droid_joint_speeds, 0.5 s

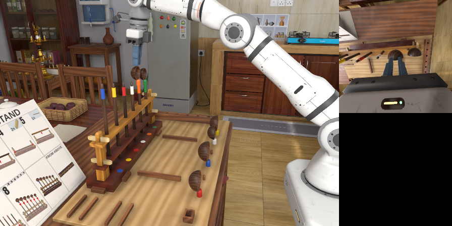R joints 21 45 35 2 94 -15, 709 -241 333, 11 -1 -99, -9 -100 0, 13. Torso joints 433. Base. Camera 393 785 542, 17 -92 -36, -98 -18 -1

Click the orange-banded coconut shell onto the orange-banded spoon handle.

[0.00, -0.08, 0.17, 0.01, -0.15, -0.01, 0.88, 0.000, 0.000, 0.000, 0.000]
